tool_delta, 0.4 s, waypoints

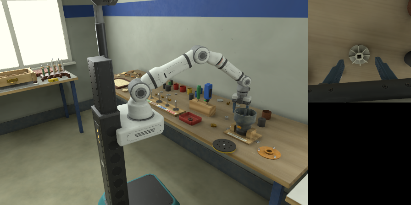R 559 673 1376, 0 100 0, 79 0 -61, 70. Base. Camera 1484, -1 39 92, 100 4 0

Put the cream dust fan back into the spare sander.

R503500538 B500500500
